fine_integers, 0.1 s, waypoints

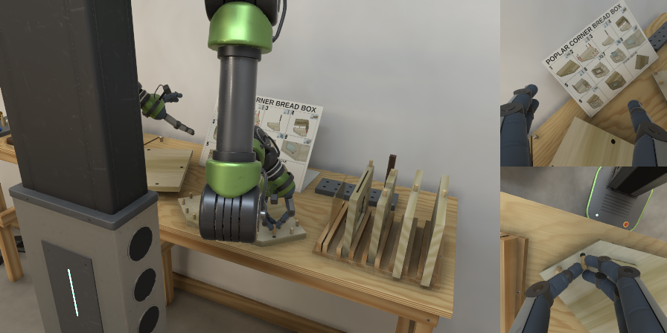R 303 -214 47, 0 1 -100, -37 93 1, 0, tips 0 -9 146, 12 10 146, -12 5 145. L 501 206 233, 86 -33 -40, -50 -67 -54, 126, tips 0 75 145, 12 -74 147, -12 -74 147. Base. Camera -595 -559 654, 82 39 -42, 44 -90 2
30301,-21424,4664,-5876,30840,147,0,0,-933,14570,1151,986,14644,-1151,454,14468,50065,20580,23270,-22066,11942,-16371,12610,0,7518,14543,1151,-7408,14654,-1151,-7408,14654,0,0,0

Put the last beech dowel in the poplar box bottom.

30302,-21530,4199,-5769,30858,138,0,0,-484,14350,1152,261,14329,-1151,503,14514,50027,20590,23288,-22065,11942,-16370,12610,0,7519,14542,1151,-7410,14652,-1151,-7410,14652,24,-33,-5
